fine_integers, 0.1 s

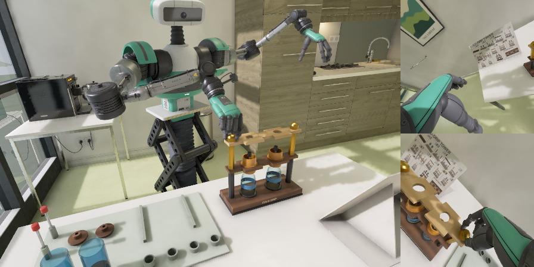R 473 -112 1017, 0 0 -100, 100 -9 0, 3, tips 2 34 125, 27 59 126, 6 44 70, -10 40 62, -22 40 56. L 410 489 1205, 0 0 -100, -100 1 0, 96, tips 15 12 123, 21 -106 124, 4 -106 125, -13 -107 122, -28 -104 102. Base. Camera 952 -597 1309, -74 55 -38, 62 79 -5
47341,-11211,101714,-23182,-21186,5,275,226,3378,12473,2714,5948,12567,650,4358,7009,-974,4023,6217,-2202,4007,5585,41016,48938,120523,22099,-22283,-52,9600,1511,1201,12309,2106,-10569,12422,399,-10624,12529,-1252,-10687,12155,-2813,-10441,10220,0,0,0

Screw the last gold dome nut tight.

47349,-11245,101667,-23201,-21160,39,0,1831,4730,12020,2121,4642,11955,649,4354,6972,-975,4020,6172,-2178,4009,5549,41029,48928,120522,22099,-22283,-55,9600,1512,1201,12309,2106,-10569,12422,399,-10624,12529,-1252,-10687,12155,-2813,-10441,10220,3,1,-4
